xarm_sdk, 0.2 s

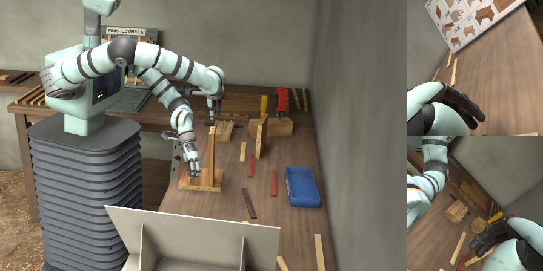R 538 17 282, -2 12 -99, -17 98 12, 45, tips 13 10 104, 18 68 106, 4 67 105. L 484 -56 64, 6 -5 -100, -76 64 -8, 18, tips 12 -24 105, 18 -54 106, 3 -55 105. Base. Camera 1110 -1415 893, -36 84 -41, 92 40 2
right.set_servo_cartesian([537.9, 16.5, 282.4, 173.0, 0.1, -170.1])
right.set_gripper_position(470)
right.move_thumb(12.9, 10.5, 104.3)
right.move_index(17.9, 67.7, 105.6)
right.move_middle(3.7, 67.5, 105.4)
left.set_servo_cartesian([484.4, -56.3, 64.4, -175.6, 0.0, -129.9])
left.set_gripper_position(189)
left.move_thumb(12.5, -24.2, 104.6)
left.move_index(17.9, -54.4, 105.6)
left.move_middle(3.0, -54.9, 105.0)
base.move(0.0, 0.0, 0.0)

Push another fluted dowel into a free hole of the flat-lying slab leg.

right.set_servo_cartesian([537.5, 17.0, 282.7, 173.1, 0.1, -170.1])
right.set_gripper_position(468)
right.move_thumb(12.9, 10.4, 104.2)
right.move_index(17.9, 67.9, 105.6)
right.move_middle(3.7, 67.6, 105.4)
left.set_servo_cartesian([485.4, -56.4, 55.8, -175.5, 0.1, -129.9])
left.move_thumb(12.3, -23.9, 104.6)
left.move_index(17.9, -54.3, 105.6)
base.move(0.1, 0.0, 0.0)
